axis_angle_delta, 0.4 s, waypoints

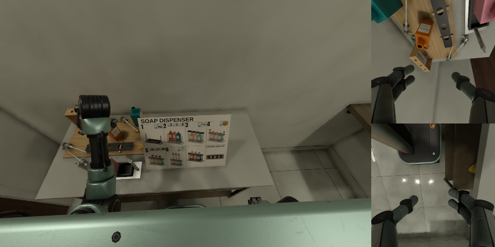R 129 -303 853, 0 0 -100, 100 0 0, 59, tips 0 -39 145, 12 38 146, -12 38 146. L 489 374 1084, 34 55 -76, -91 40 -12, 73, tips 0 46 146, 12 -45 146, -12 -45 146. Base. Camera 123 -4 1580, 56 -3 -83, -5 -100 0

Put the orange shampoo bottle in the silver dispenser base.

right position: 0.0 0.0 0.0; rotation: -0.98 0.19 0.05 0.1; gripper: 6.0; thumb: 0.0 0.0 0.0; index: 0.0 0.1 0.0; middle: 0.0 0.1 0.0
left position: 3.2 0.6 -0.9; rotation: 0.12 0.44 -0.89 33.6; gripper: 7.4; thumb: 0.0 0.0 0.0; index: 0.0 0.0 0.0; middle: 0.0 0.0 0.0
